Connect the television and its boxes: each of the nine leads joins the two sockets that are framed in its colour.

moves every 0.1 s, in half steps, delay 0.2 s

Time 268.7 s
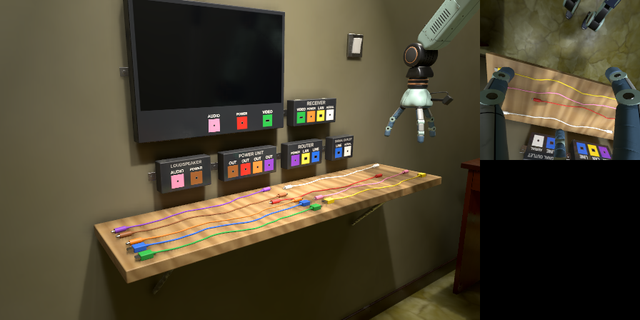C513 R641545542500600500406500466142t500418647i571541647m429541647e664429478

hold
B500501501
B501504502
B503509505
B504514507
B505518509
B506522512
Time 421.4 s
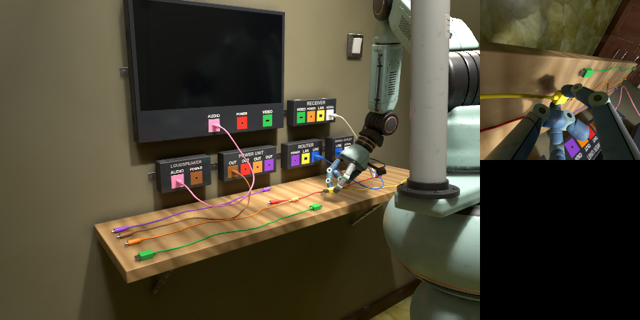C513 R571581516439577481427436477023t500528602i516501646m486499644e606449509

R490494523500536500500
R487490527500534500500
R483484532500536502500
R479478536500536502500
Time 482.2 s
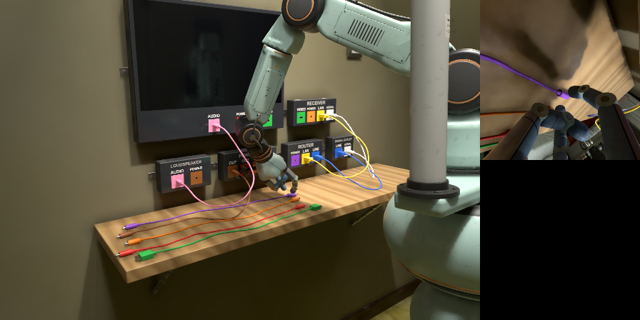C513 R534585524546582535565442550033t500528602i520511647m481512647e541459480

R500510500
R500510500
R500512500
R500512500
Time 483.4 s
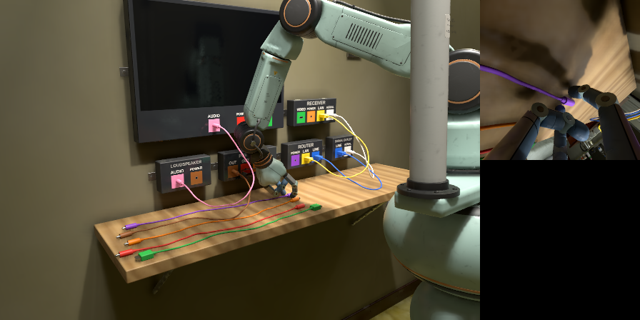C513 R534589524546582535565442550033t500528602i520511647m481511647e540462481

R500498500m499499499
hold
R500498500i500501500m500501500
hold
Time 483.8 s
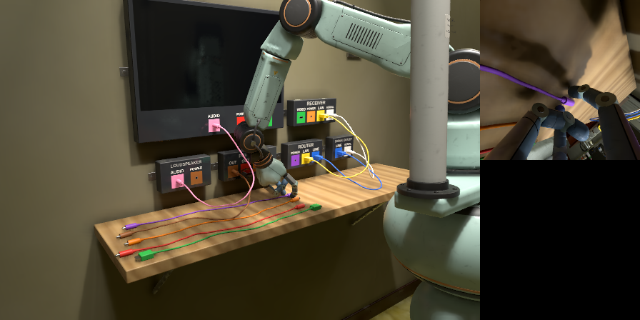C513 R534589524546582535565442550033t500528602i520511647m480511647e540462481

hold
hold
hold
Ri489494500m511494501
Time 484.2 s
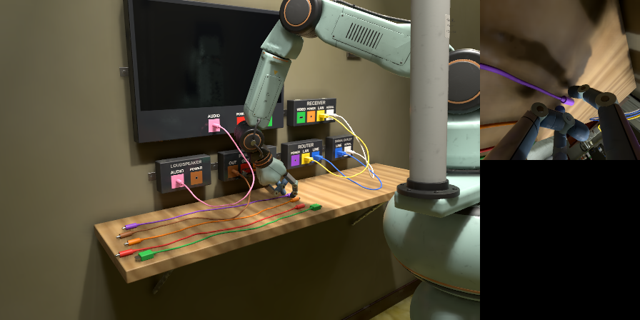C513 R534589524546582535565442550034t500528602i520511647m480512646e540461481

Ri481489491m519489492
Ri480489490m520489490
Ri480488486m520487486
Ri479491485m521490485
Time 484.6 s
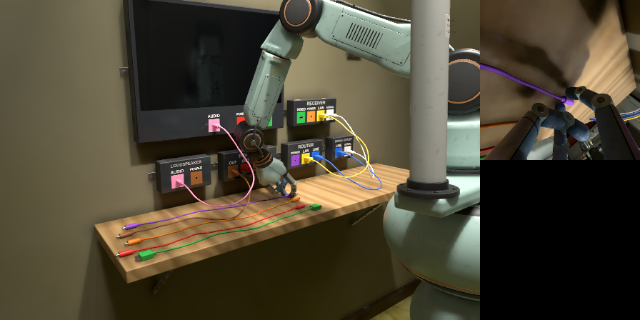C513 R535589524546582535565442550022t500528602i512507646m487508647e540461481

Rm522492485
Ri479495486m522495486
hold
hold
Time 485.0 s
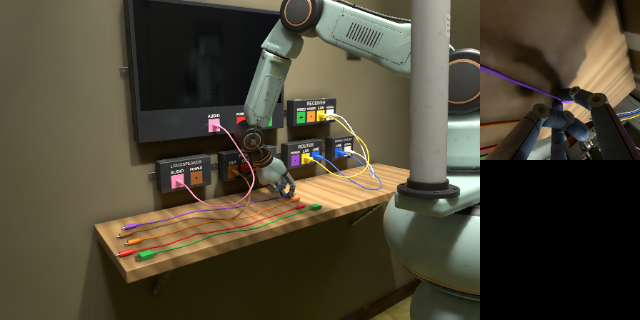C513 R535588524546582535565442550017t500528602i510500643m489501644e540461481

Ri510507499m490507499
hold
Ri510506498m490507498
Ri512508501m488508501
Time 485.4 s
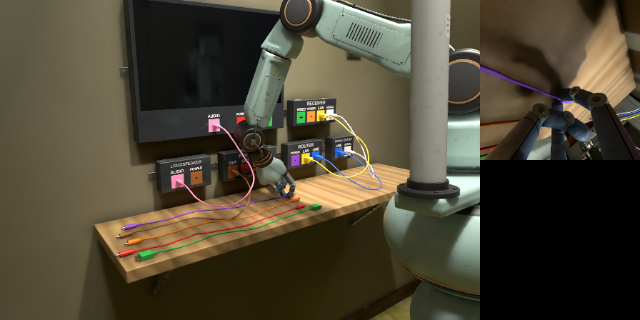C513 R535589524546582535565442550018t500528602i511501642m489502643e540461481

Ri505505504m496504503
Ri500504505m500502504
Rm503500503
Rm504500502
